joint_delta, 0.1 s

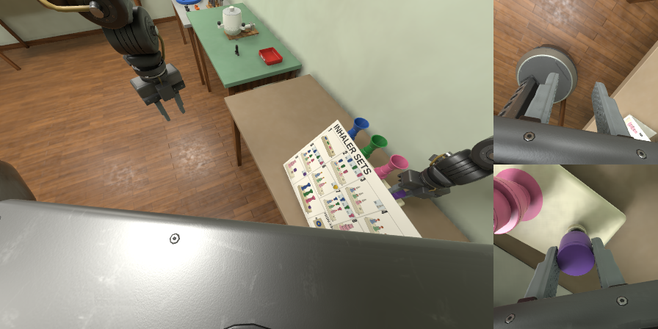R joints 97 78 -124 109 -64 -7 -47, 360 -535 951, 0 0 -100, -26 -96 0, 37. L joints 123 36 -117 118 -72 20 34, 470 261 1171, 0 0 -100, 71 -71 0, 40. Torso joints 861. Camera 114 6 1538, 47 4 -88, 9 -100 0

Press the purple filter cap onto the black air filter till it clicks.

R442494529486527487490489 L499501498501502498501500 T501
